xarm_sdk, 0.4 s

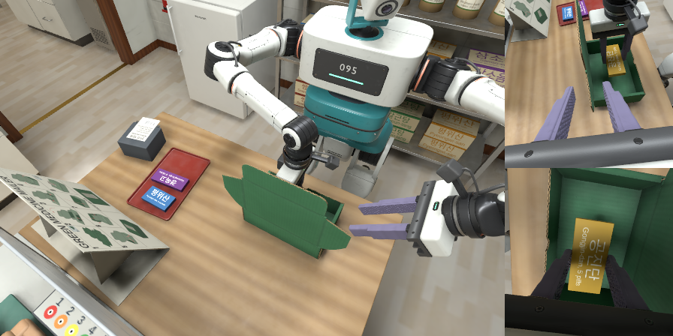R 455 1 899, -1 0 -100, 100 1 -1, 54. L 540 190 1076, 0 -70 -71, -100 0 0, 46. Base. Camera 904 176 1620, -52 -36 -77, -53 85 -4
right.set_servo_cartesian([454.6, 1.1, 899.5, -179.7, 0.2, 90.4])
right.set_gripper_position(359)
left.set_servo_cartesian([540.4, 190.1, 1075.8, 180.0, -44.7, -89.9])
left.set_gripper_position(302)
base.move(0.0, 0.0, 0.0)

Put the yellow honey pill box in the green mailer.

right.set_servo_cartesian([456.2, 7.2, 835.8, -180.1, -0.2, 90.5])
right.set_gripper_position(293)
left.set_servo_cartesian([540.3, 189.7, 1076.0, 180.0, -44.7, -90.0])
